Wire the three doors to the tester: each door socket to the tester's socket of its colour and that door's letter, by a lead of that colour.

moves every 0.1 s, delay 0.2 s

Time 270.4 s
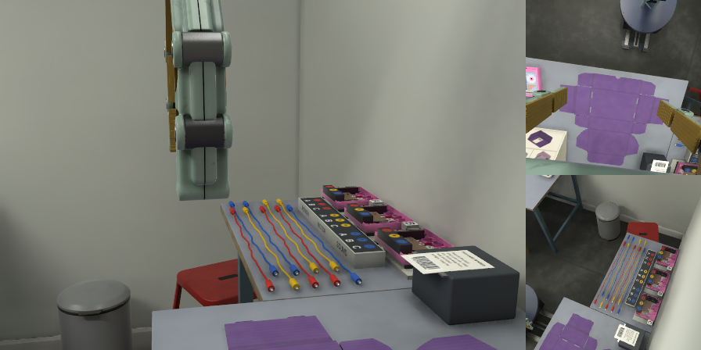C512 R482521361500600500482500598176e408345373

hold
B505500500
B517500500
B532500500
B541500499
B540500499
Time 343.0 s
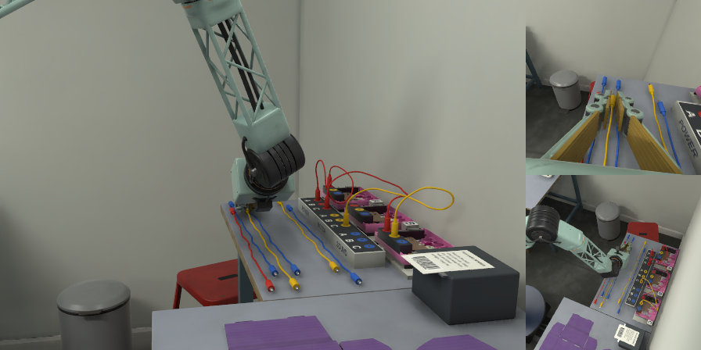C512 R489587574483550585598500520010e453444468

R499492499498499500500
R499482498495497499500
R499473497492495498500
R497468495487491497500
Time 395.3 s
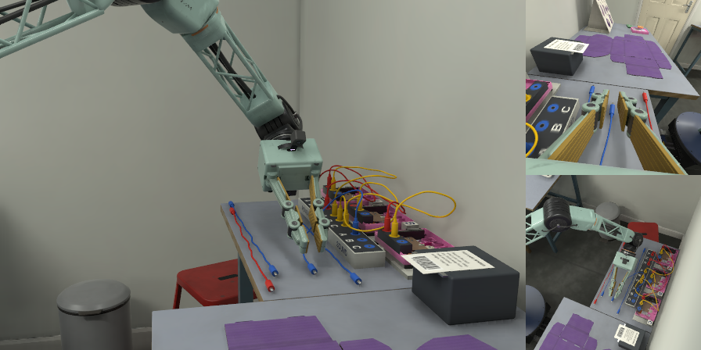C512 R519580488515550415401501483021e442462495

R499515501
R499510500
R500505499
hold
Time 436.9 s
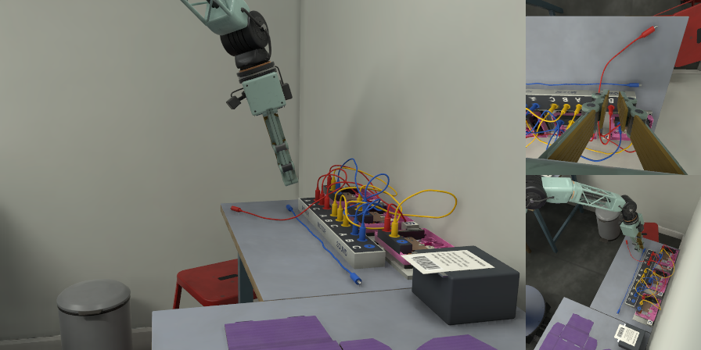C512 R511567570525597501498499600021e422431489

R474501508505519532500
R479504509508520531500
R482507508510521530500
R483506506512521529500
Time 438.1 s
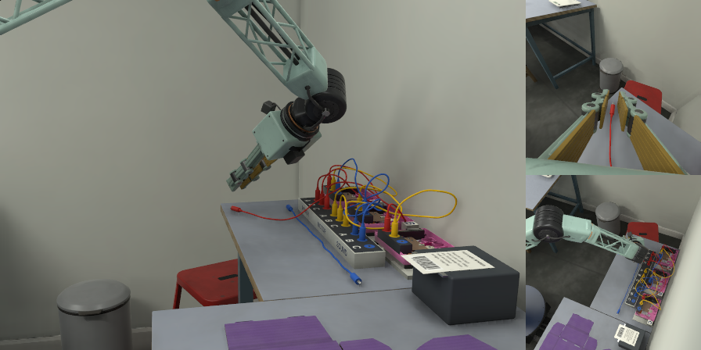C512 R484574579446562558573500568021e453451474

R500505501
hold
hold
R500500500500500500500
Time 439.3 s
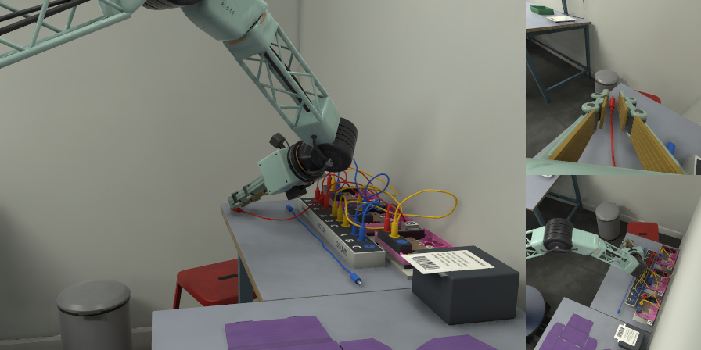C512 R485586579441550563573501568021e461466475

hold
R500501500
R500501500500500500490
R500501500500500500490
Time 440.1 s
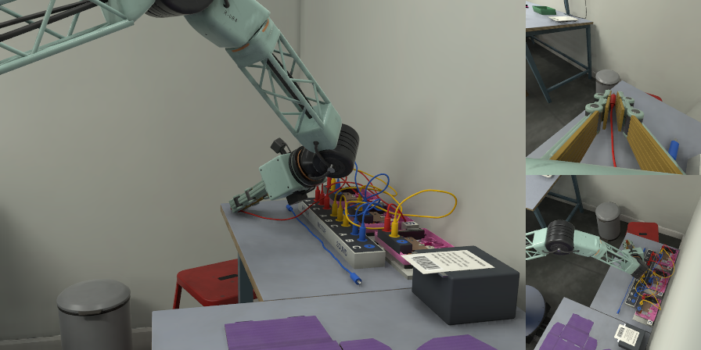C512 R485588579440550563573501569011e462468475

hold
hold
R500497500
R500491500
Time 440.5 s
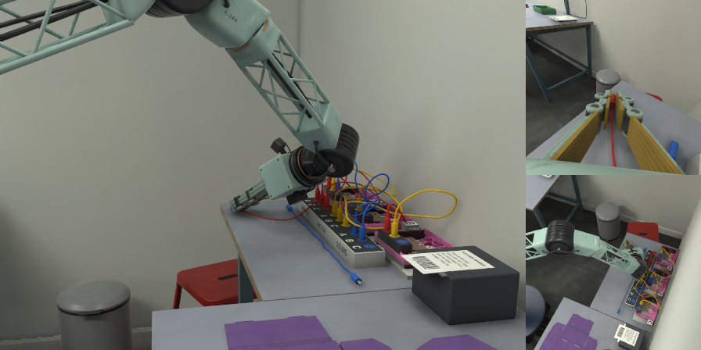C512 R485588579440550563573500569010e462468476

R499480498498498497500
R498470496495494494500
R494460495490489490500
R491453494486486486500
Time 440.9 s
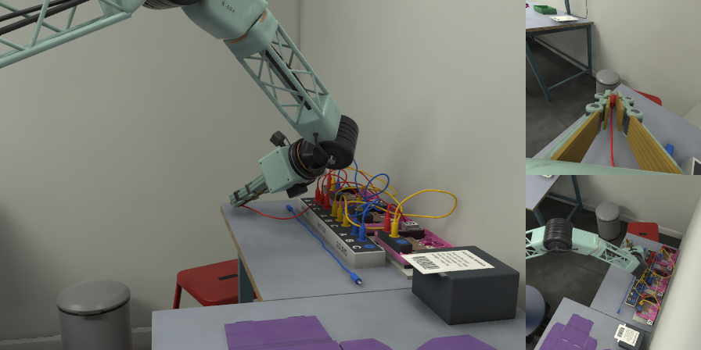C512 R485583579441552562572499570010e461465475

R489450494485483481500
R492450492485481478500
R503457491485481478500
R517463491486482479500
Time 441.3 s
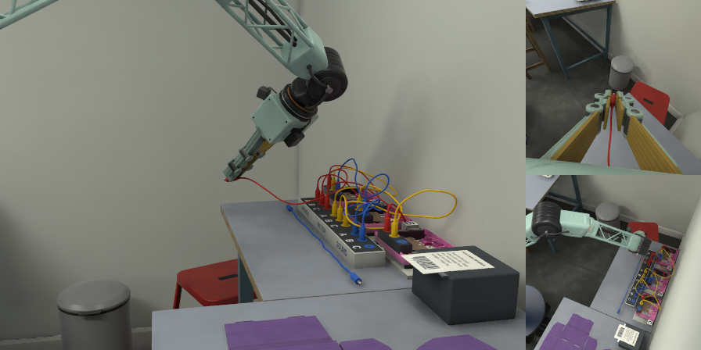C512 R481564576444572540557498582010e450449477

R533471491489484480500
R544477490491486480500
R551481489493487480500
R552482489493488479500
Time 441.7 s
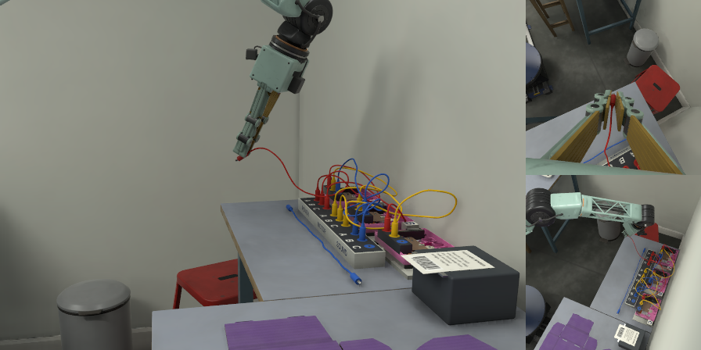C512 R490550572462591515536499593010e439440482

R553482489494488478500
R552482488495487478500
R553482487497487477500
R554483487498488477500
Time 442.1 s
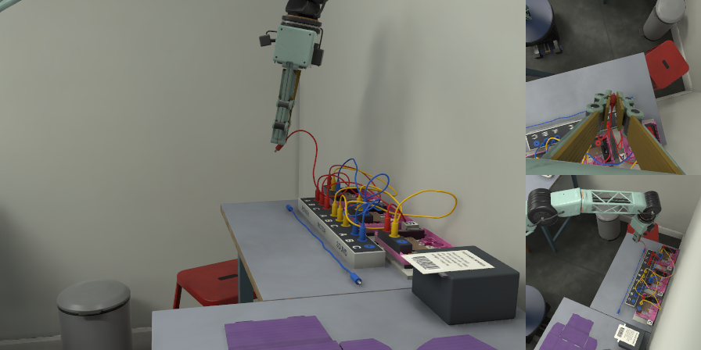C512 R508543567482598504521500598010e439442484

R552486486499488477500
R548494486499488477500
R540507484500489476500
R530521483501490477500
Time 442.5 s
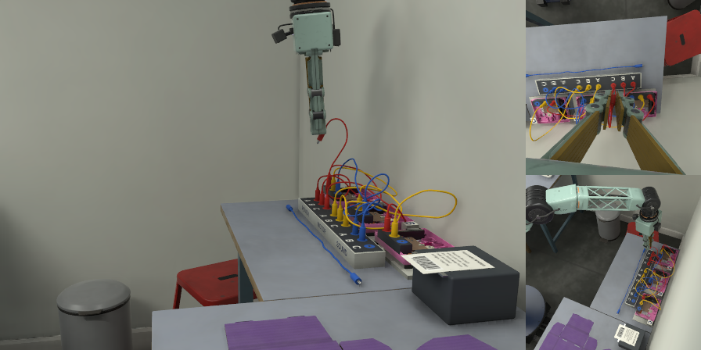C512 R532537561512599500501500600010e437437482

R520538483502491479500
R512547484503492481500
R506550488502494486500
R503544492502496491500
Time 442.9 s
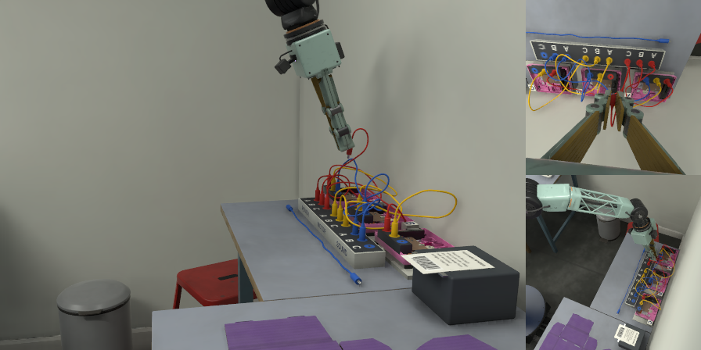C512 R544547554539592505487500599010e431427476

R501533497501498496500
R501522499
R500510500
hold
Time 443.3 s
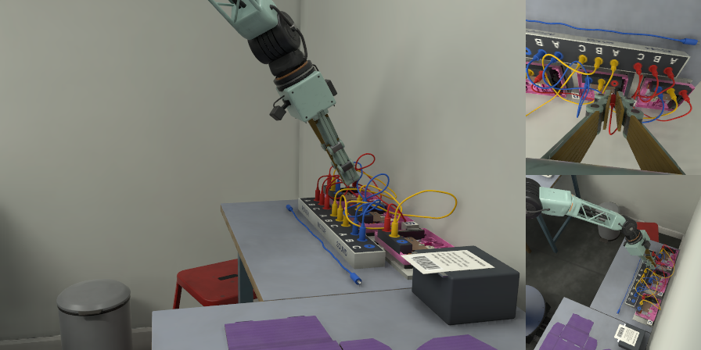C512 R546564551549587509482500598010e431426476

hold
hold
hold
hold
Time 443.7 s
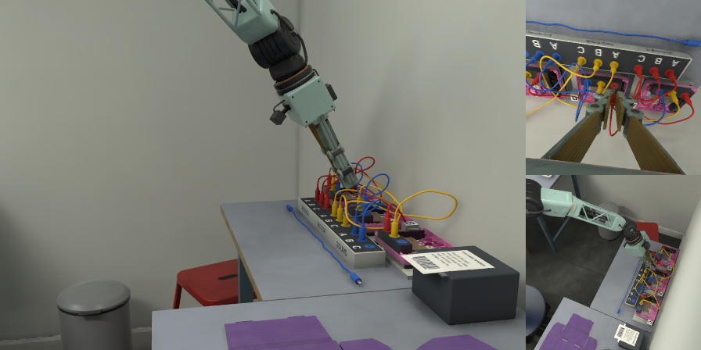C512 R546565551549587509482500598010e432427476

hold
R500504500
R500509500499500499500
R500513500
R499514501
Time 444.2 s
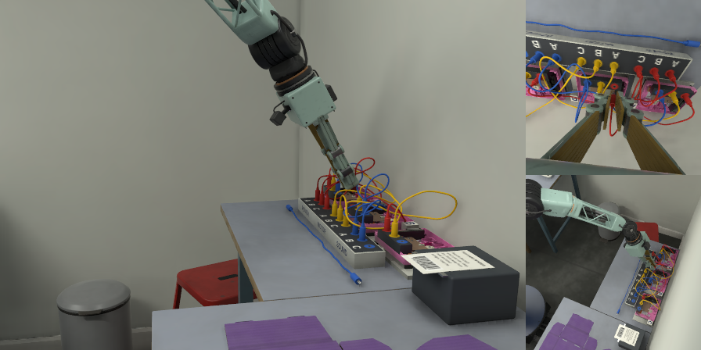C512 R546566551549587509482500598010e432428476

R499513500
R500511500
R500510499
R500510500
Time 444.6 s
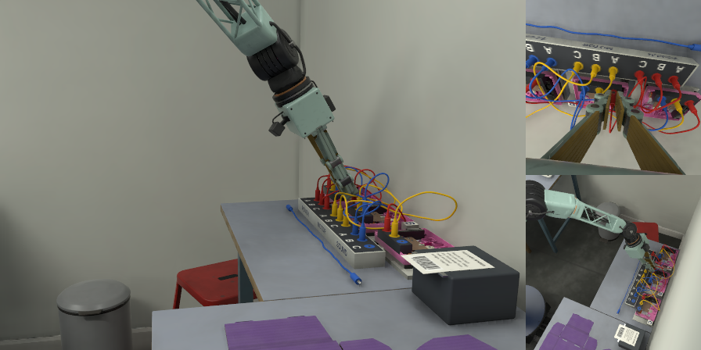C512 R545572551550586508482501598010e433430478

R500511500
R501510500
R501509500
hold
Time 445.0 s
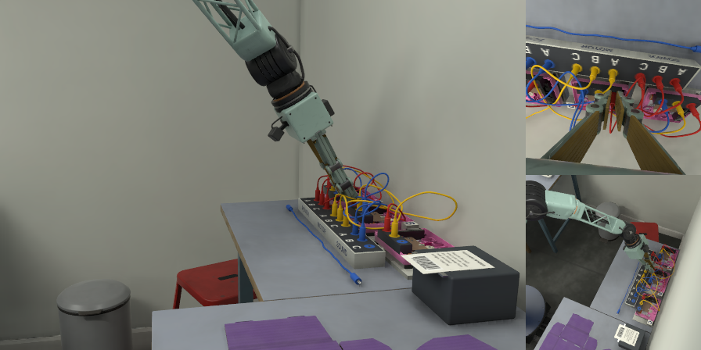C512 R545574551551586509482501598010e433431479

hold
hold
R500502500
R500499500
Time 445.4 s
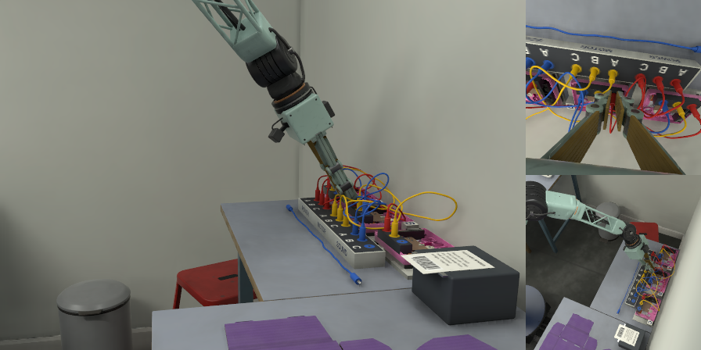C512 R545574551551586509482501598010e433432479

R500498499
hold
hold
R500498500500500500514
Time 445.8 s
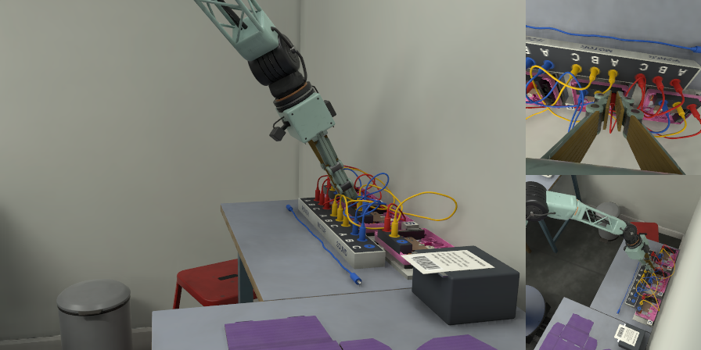C512 R545574551549587509482500598010e434432479

R500498500500500501510
hold
hold
hold
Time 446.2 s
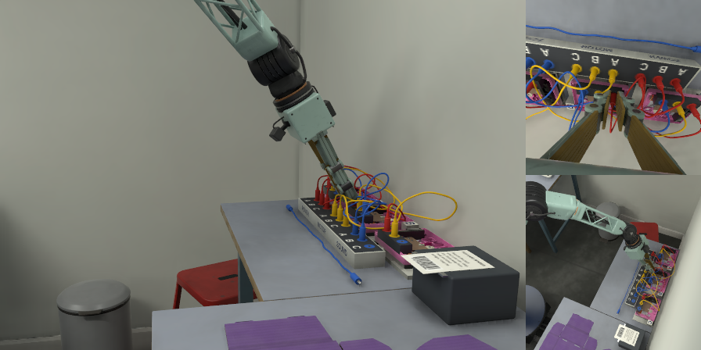C512 R546574551549586509482500598019e434432479

hold
R499498500
R497495499
R493488499
R489480498499500501500
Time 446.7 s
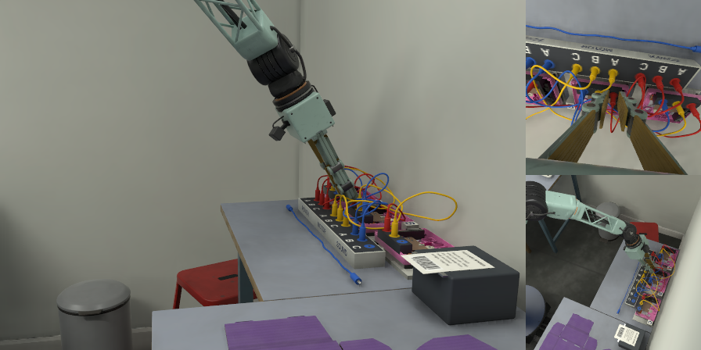C512 R545573551550586509482500598021e433431478

R483471495499499503500
R477467490498498507500
R475469484497495511500
R476476480496492515500
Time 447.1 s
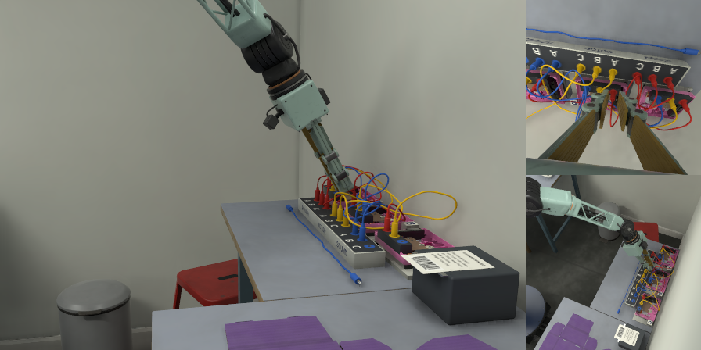C512 R541566550549587509482500598021e429425476

R478482475495490518500
R478488470493487522500
R478492465491484524500
R481497462490481525500
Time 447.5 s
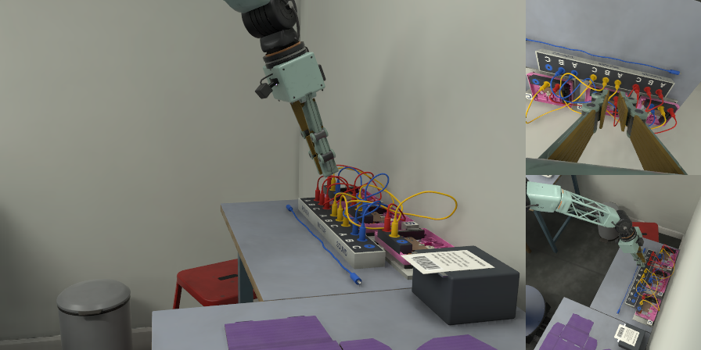C512 R532556544536593509474501596021e426416468

R485501460488479525500
R494506459486477523500
R502512459484476521500
R509516459482476519500
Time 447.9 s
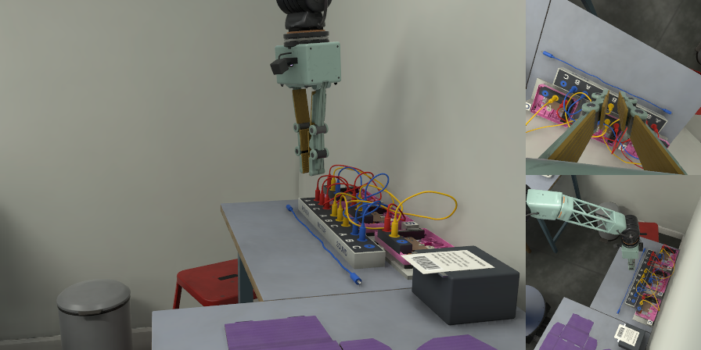C512 R523553527502600500448501585021e435420463

R512517459481475517500
R512519461480475515500
R511519461479475513500
R511520462478475510500
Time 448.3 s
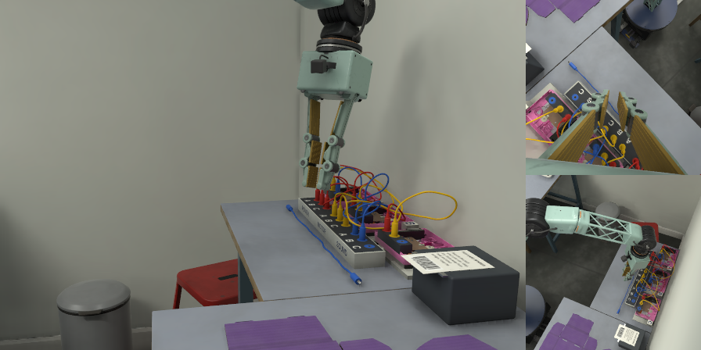C512 R525557511481595476422500562021e449438467

R510520462476474508500
R511522463476473505500
R513525464476473503500
R514525466478475501500
